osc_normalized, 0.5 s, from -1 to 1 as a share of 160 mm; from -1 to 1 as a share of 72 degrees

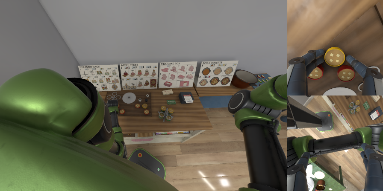R 274 -202 1500, 0 0 -100, 100 0 0, 126, tips 0 -75 146, 12 74 147, -12 74 147. L 301 525 835, 0 1 -100, 23 97 1, 56, tips 0 37 145, 12 -36 147, -12 -36 147. Base. Head 33 54. Camera 95 41 1706, 49 32 -81, 54 -84 0

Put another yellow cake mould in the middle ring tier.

[0.000, 0.000, 0.000, 0.000, 0.000, 0.000, -1.00, 0.000, 0.000, 0.000, 0.000, 0.000, 0.000, 0.000, 0.000, 0.000, 0.001, -0.001, -0.003, 0.000, 0.000, 0.000, 0.40, 0.000, -0.049, 0.000, 0.000, 0.044, -0.001, 0.000, 0.044, 0.000, 0.000, 0.000, 0.000, 0.000, 0.000]
